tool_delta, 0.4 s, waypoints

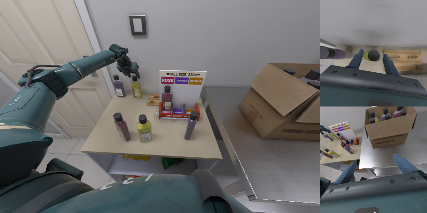R 507 98 -59, -7 59 81, 100 3 6, 110. L -172 327 656, 14 84 53, 97 0 -24, 56. Base. Head 20 42. Camera 508, 0 67 74, 100 0 0

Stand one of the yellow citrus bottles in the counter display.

R500500500 L492500513500500500490 B500500500
